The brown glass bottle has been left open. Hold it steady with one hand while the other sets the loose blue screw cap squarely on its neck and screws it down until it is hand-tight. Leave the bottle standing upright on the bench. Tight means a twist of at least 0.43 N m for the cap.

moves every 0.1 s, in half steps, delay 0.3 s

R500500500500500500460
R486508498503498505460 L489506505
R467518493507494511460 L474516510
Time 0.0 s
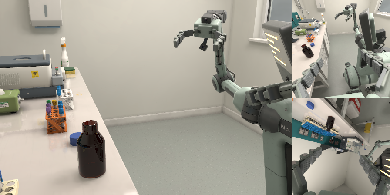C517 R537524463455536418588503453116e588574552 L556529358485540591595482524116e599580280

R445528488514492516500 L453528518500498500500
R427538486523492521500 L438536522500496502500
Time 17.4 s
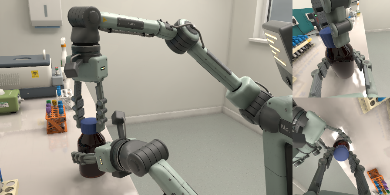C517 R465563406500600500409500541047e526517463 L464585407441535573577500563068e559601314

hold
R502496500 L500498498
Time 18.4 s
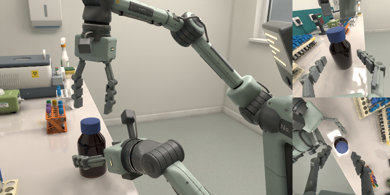C517 R468551408488599495405490529069e531512468 L470581399439534571576500565099e563601308

R537490525491472523500e517520593 L534480460500500500500
R531498521494478515500 L522488473
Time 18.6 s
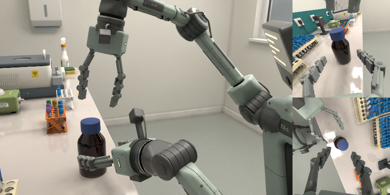C517 R471548410478597489404480517069e536509478 L475578393439534572576500565099e567600303

R516500512497488508500 L510494485
R506500503
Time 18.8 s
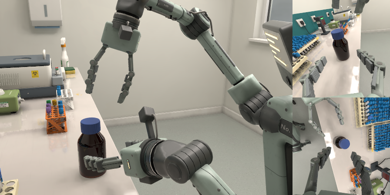C517 R476546413469594482405470507069e540509489 L480576388439534572576500565099e572600299

L500500500
hold
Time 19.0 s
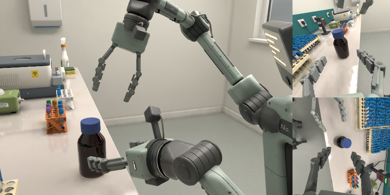C517 R479546415466591478406465500069e542511498 L482575386439534572576500565099e575599297

hold
hold
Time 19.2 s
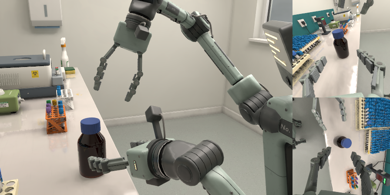C517 R479546415466591477406465500069e542511499 L482575386439534572576500565099e575599296

hold
hold
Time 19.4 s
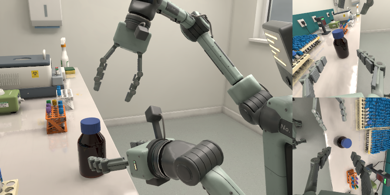C517 R479546415466591478406465500069e542511499 L482575386439534572576500564099e575599296

hold
hold
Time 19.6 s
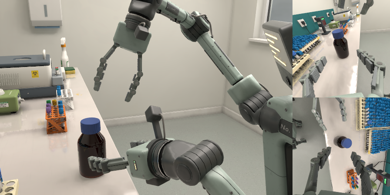C517 R479546415466591478406465500069e542511499 L482575386439534572576500564099e575599296

hold
hold
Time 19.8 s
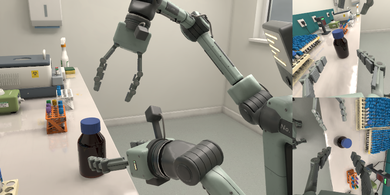C517 R479546415466591478406465500069e542511499 L482575386439534572576500564099e575599296

hold
